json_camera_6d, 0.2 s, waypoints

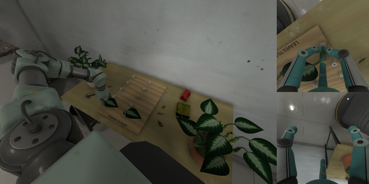R 478 476 235, 0 69 72, -65 -55 52, 142, tips 0 -82 147, 71 41 147, -71 41 147. L -235 74 821, -5 67 74, -86 -41 31, 6, tips 0 11 146, 10 -6 146, -10 -6 147. Base. Head 40 46. Camera 700, 0 -69 -72
{"right": {"position": [0.478, 0.476, 0.235], "rotation": [-0.760, 0.471, -0.448, -0.649, -0.551, 0.524], "gripper": 0.142, "thumb": [0.000, -0.082, 0.147], "index": [0.071, 0.041, 0.147], "middle": [-0.071, 0.041, 0.147]}, "left": {"position": [-0.235, 0.074, 0.821], "rotation": [-0.506, 0.624, -0.595, -0.861, -0.406, 0.306], "gripper": 0.006, "thumb": [0.000, 0.011, 0.146], "index": [0.010, -0.006, 0.146], "middle": [-0.010, -0.006, 0.147]}, "base": [0.000, 0.000, 0.000], "head": [0.698, 0.806]}

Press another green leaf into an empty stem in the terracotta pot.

{"right": {"position": [0.477, 0.476, 0.235], "rotation": [-0.760, 0.470, -0.448, -0.650, -0.552, 0.523], "gripper": 0.142, "thumb": [0.000, -0.082, 0.147], "index": [0.071, 0.041, 0.147], "middle": [-0.071, 0.041, 0.147]}, "left": {"position": [-0.228, 0.056, 0.797], "rotation": [-0.543, 0.607, -0.580, -0.838, -0.433, 0.332], "gripper": 0.000, "thumb": [0.000, 0.000, 0.141], "index": [-0.001, 0.001, 0.139], "middle": [0.004, 0.002, 0.138]}, "base": [0.000, 0.000, 0.000], "head": [0.698, 0.806]}
